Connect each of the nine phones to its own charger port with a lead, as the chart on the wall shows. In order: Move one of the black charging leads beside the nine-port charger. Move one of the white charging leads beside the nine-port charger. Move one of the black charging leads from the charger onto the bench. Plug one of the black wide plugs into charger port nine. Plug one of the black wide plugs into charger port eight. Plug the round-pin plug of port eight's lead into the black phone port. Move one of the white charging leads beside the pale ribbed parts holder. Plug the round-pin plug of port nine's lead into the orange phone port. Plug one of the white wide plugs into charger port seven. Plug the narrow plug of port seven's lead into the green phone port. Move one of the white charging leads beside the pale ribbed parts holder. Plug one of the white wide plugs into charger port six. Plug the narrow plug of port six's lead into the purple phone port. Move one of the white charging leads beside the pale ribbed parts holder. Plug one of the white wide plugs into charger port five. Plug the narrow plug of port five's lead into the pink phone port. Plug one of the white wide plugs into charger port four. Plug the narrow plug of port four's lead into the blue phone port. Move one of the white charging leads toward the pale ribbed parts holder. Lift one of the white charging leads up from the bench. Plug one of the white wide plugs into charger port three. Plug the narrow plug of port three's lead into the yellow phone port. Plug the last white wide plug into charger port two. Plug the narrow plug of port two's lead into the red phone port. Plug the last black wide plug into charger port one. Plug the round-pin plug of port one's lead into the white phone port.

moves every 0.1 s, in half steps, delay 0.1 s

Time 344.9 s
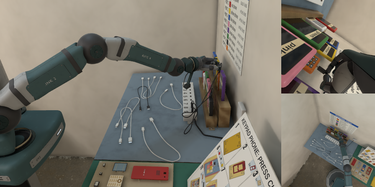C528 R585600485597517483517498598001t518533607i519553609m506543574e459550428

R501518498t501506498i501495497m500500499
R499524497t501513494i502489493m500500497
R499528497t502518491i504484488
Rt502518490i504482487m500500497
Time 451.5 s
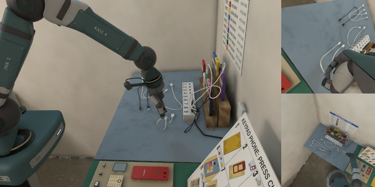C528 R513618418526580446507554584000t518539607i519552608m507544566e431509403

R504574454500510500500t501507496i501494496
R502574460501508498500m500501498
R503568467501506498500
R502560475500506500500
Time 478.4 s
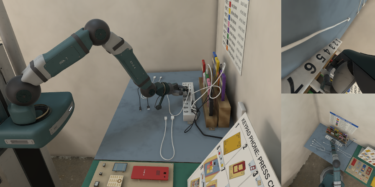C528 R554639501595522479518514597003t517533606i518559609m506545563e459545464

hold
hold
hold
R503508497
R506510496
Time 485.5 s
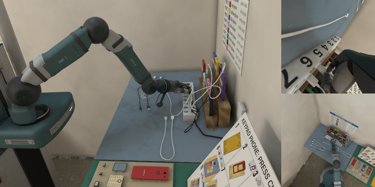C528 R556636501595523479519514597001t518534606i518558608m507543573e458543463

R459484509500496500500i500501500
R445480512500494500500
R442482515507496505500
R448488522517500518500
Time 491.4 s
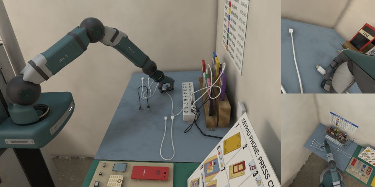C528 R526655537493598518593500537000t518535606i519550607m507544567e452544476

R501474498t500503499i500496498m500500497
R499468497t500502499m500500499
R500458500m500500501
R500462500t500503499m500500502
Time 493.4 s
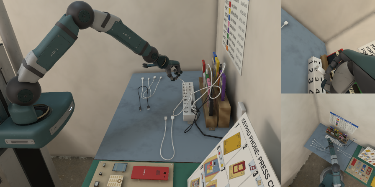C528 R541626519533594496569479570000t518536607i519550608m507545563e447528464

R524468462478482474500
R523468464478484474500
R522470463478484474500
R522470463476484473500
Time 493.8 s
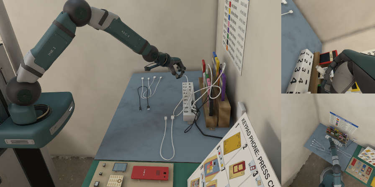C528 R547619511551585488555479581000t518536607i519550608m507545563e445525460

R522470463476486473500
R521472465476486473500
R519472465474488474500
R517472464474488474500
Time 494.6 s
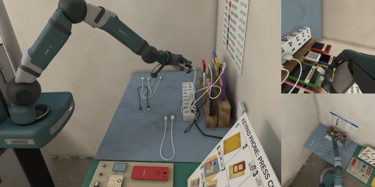C528 R556607497581553475533494594000t518536606i519550608m507545563e444521455

R516478466472492473500
R516480466472494473500
R516480466471494475500
R516480466471496475500
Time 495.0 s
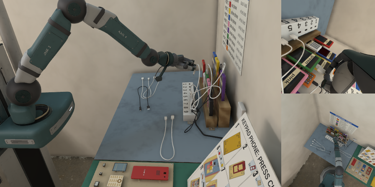C528 R559601490591531472527508596000t518536606i519550608m507545563e444520453

R519482465471496475500
R521486465471498475500
R529496471475500481500
R536506476482502486500
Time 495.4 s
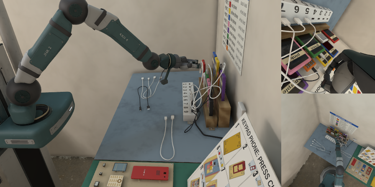C528 R563597483595509470527522594000t518536606i519550608m507545563e446521451

R537516483490502492500
R532522491497502497500
R519526495
R510526497
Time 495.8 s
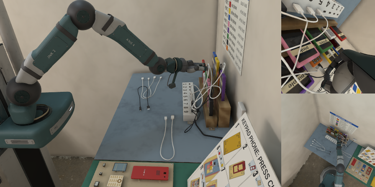C528 R571600480595503469529527592000t518536606i519550608m507545563e451526451

R503516499
R502504501500500500500
hold
R500500500
hold
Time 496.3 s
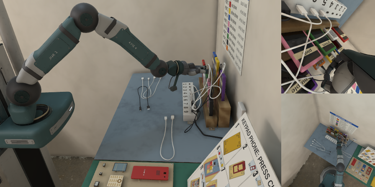C528 R571603480595503469529527592000t518536606i519550608m507545563e453529451

R498504499496500494500
R496506498494498489500
R496508498495498491500
R498508499498500495500
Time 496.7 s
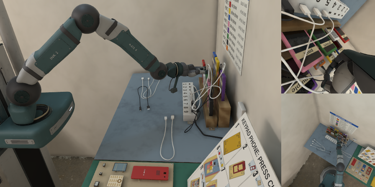C528 R571604480595497469530528591000t518536606i519550608m507545563e454530452

R499508497
R501508498
hold
hold
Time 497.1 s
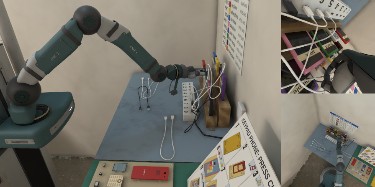C528 R571605480595496469530528591000t517536606i519550608m507545563e455531452

hold
R501502503
R500502504
R500502506500498500500
R500502506t502512494i503489492
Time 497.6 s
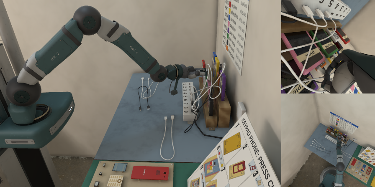C528 R571605480595496470530528591000t517536606i519550608m507545563e455532452

R501500503510502497500t502514492i503487490
R500500496520504498500t502516491i503485488
R499500491528504496500t503518490i504484487
R499500491528504496500t503519488i504482485
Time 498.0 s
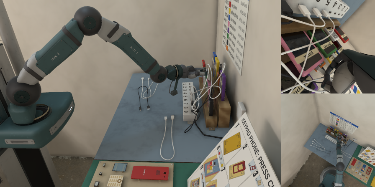C528 R571605480595497469531522593000t517536607i519550608m507545563e455532452

R499502491528504496500t503520487i504482484
R499504491526502495500
R499506493517502496500
R500510496
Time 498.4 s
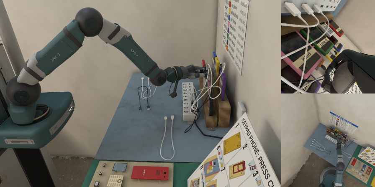C528 R571605479594500466534503594000t517536607i519550608m507545563e456533452

R501510498
hold
hold
hold
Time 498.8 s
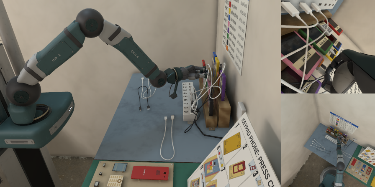C528 R571605478594500466534500594000t517536607i519550608m507545563e457534452

R501512498
R503516497
R503518497
R502520496
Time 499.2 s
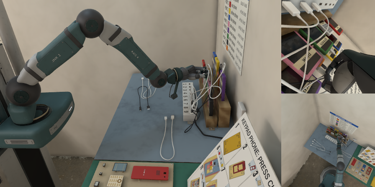C528 R571605478594500466534500594000t516536607i519550608m507545563e457534452

R502522496
R501524498
hold
R501518498
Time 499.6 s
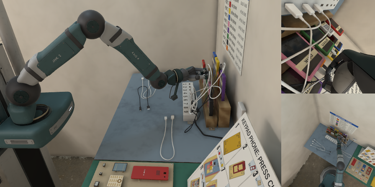C528 R571606478594500466534500594000t515536607i519550608m507545563e458535452

hold
hold
R500512500t504518489i504484486
R500506500t503509494i501495493m500499505
Rt502499499i499509499m499499509
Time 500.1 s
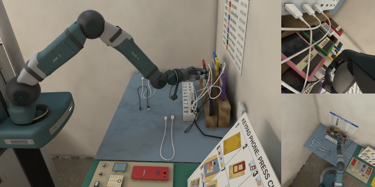C528 R571606478594500466534500594000t516536607i519550608m507545563e458535452

R500506500t502494501i498513499m499500508
Rt502492503i498514501m500500506
Rt502492503i498509501
Rt502494500i499503500m500500502
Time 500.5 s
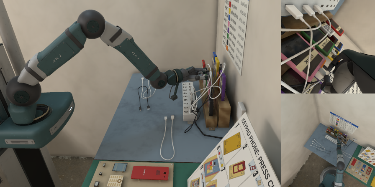C528 R571607478594501466534500594007t516531607i518563608m506544573e458535452

R498500499i500499500m500500501
R482492506500498500500t500501499
R464486513500496500500t499503499i500499500
R447484519500494500500
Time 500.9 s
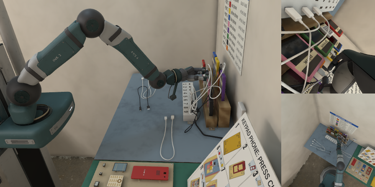C528 R569606479594501467533500594011t518528607i518564608m506544574e457534452

R435486521502494501500
R424488523507492505500t500501500
R421494519513492510500
R435508506528498522500
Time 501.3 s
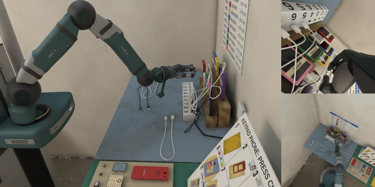C528 R555604483596504471529498596008t517530606i518564608m506544574e450527453

R454524490540504534500
R469534476550510542500
R472538473553514545500
R472538473553516545500
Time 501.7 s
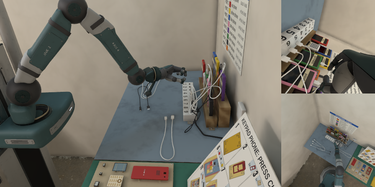C528 R545610481590535474535478591008t517531606i518564608m506544574e445520451

R474540474553520544500
R475540472552522543500
R474540474552526543500
R472538473552528541500
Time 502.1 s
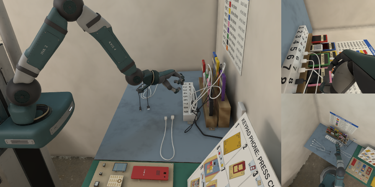C528 R539619476571568482557461573008t517531606i518564608m506544574e443518448

R472538473550532540500
R475538472549534538500
R474538474549536538500
R474540474548538537500
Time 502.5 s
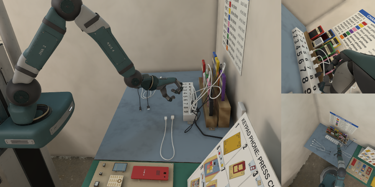C528 R532628472546589498581459542008t517531606i518564608m506544574e442517446

R474538474546540536500
R472538473545542533500
R472538473545544533500
R471538475541544532500
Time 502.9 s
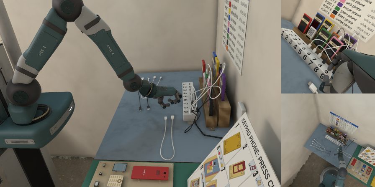C528 R526637467525595519596474504008t517531606i518564608m506544574e444517444

R475536477537542530500
R481530479531536524500
R485522483523530518500
R491512490513516510500
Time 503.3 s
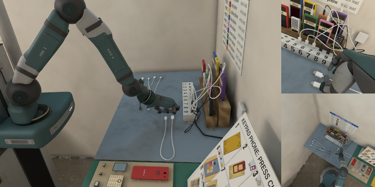C528 R520643464515592537596496472008t517531606i518564608m506544574e446519442

hold
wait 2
R501500498500500500500
R501502503t500497500i500502500
R510508517500496500500
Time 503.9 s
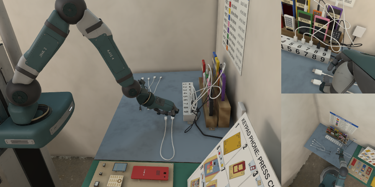C528 R520644463514591540595500468008t517531606i518564608m506544574e446519441

R519514532500494500500
R526520541500492500500
R526522541500492500500
R519522532
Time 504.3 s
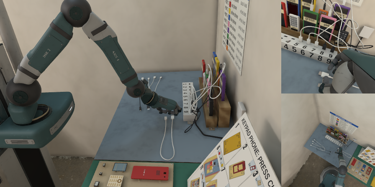C528 R523647469512591540596500471012t517528606i518566608m506544574e449522444

R512520522500496500500
R508520512
R505520504
R500518494500502500500
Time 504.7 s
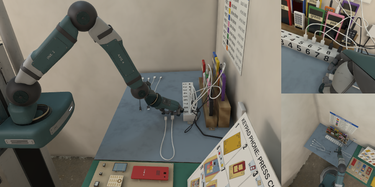C528 R526651474511591540597499474011t517528606i518565608m506544574e453527447

R500522489
R499520487500504504500i499503500
R500516485502506505500
R502510486504508506500i498507502
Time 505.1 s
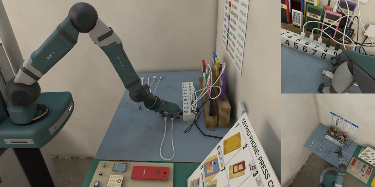C528 R525653471514591540596497473009t519528606i519561606m506544574e454528446

R501508483i497509503
R502508490502504505500i496511504
Ri496512504
R504508506t499500500i496514505
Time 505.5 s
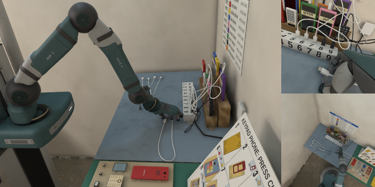C528 R525653467514591540596498471009t518528606i518560605m507544574e454528444

Ri496514505
Ri496513505
hold
R505504513t498499501i498505501
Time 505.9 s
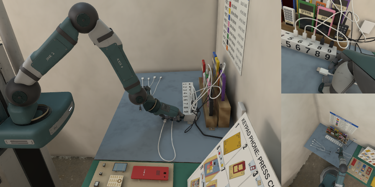C528 R525654466514590540595499469014t518528606i517570609m506544574e454528444

R508504518499496502500t498499501i498504501
R509504521497494501500t497499501i498503500
R511504522i498502500
Ri499501500
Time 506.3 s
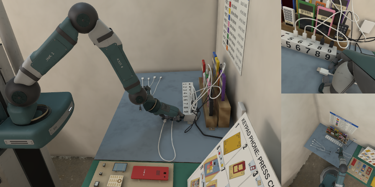C528 R525654466514590541595499469014t518528606i516570609m506544574e454528444

Ri499500500
R508504523
Rt499503500i500495499
Rt500503500i501494499
R508504523t500503500i501494499
